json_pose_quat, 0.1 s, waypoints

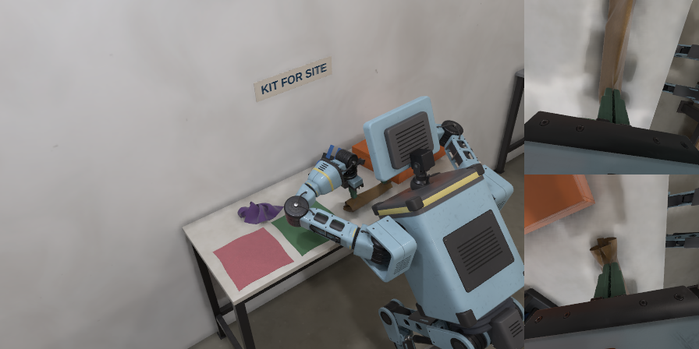R 443 -87 73, -1 12 -99, -100 2 1, 2. L 445 87 72, 0 -18 -98, -100 3 -1, 2. Base. Camera -668 1016 1213, 75 -34 -56, -49 -86 -13
{"right": {"position": [0.443, -0.087, 0.073], "rotation": [0.039, -0.699, 0.713, 0.045], "gripper": 0.002}, "left": {"position": [0.445, 0.087, 0.072], "rotation": [0.062, 0.693, -0.715, 0.064], "gripper": 0.002}, "base": [0.000, 0.000, 0.000]}

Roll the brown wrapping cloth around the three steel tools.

{"right": {"position": [0.441, -0.086, 0.067], "rotation": [0.043, -0.699, 0.712, 0.044], "gripper": 0.000}, "left": {"position": [0.442, 0.088, 0.068], "rotation": [0.058, 0.692, -0.717, 0.060], "gripper": 0.000}}
